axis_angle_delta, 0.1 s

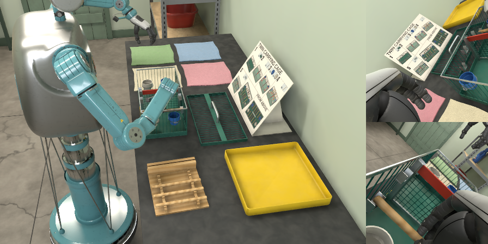R 406 -61 893, 1 9 -100, 18 98 9, 5, tips 16 38 124, 21 58 126, 4 58 125. L 446 340 1043, 7 -5 -100, -78 62 -9, 56, tips 15 -12 125, 21 -82 126, 4 -82 126. Base. Camera 26 -1385 1855, 27 75 -60, 94 -34 -1

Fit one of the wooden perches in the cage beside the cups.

right position: 0.0 0.0 -0.7; gripper: 0.0; thumb: 0.1 1.5 -0.5; index: -0.1 -1.1 -0.4; middle: 0.0 -0.6 -0.3
left gripper: 5.5; thumb: 0.0 0.0 0.0; index: 0.0 0.0 0.0; middle: 0.0 0.0 0.0
